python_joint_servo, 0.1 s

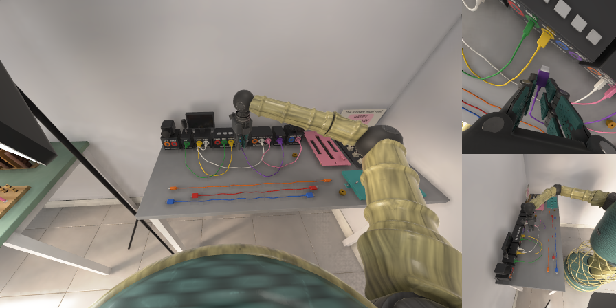R joints 84 37 98 104 -94 -94 47, 735 -82 114, 2 1 -100, 32 -95 0, 19. Torso joints 593. Base. Camera 132 -5 644, 71 -3 -71, -5 -100 0
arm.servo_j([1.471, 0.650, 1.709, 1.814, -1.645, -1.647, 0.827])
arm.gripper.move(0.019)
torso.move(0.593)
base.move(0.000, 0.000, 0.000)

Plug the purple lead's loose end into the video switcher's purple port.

arm.servo_j([1.459, 0.665, 1.719, 1.778, -1.659, -1.650, 0.992])
arm.gripper.move(0.000)
torso.move(0.597)
